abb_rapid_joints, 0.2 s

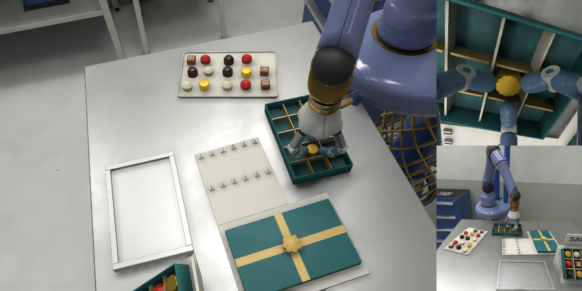R joints -26 30 19 120 -18 33 -24, 354 264 924, 0 0 -100, 14 99 0, 28, tips 0 -23 133, 19 11 132, -19 10 132. Torso joints 595. Camera 581 743 1657, -2 -58 -82, -99 12 -6
MoveAbsJ [-25.8,30.2,19.2,119.6,-17.9,32.9,-24.2], vmax, fine, tool0;
g_MoveTo 27.7;
Set_thumb [0.0,-23.0,132.6];
Set_index [18.5,10.6,132.4];
Set_middle [-18.5,10.1,132.5];
Set_torso [595.0];

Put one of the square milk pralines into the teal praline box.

MoveAbsJ [-25.1,28.7,19.5,119.8,-16.8,34.1,-24.1], vmax, fine, tool0;
g_MoveTo 30.3;
Set_thumb [0.0,-23.2,132.6];
Set_index [19.1,10.8,132.4];
Set_middle [-19.9,11.4,132.4];
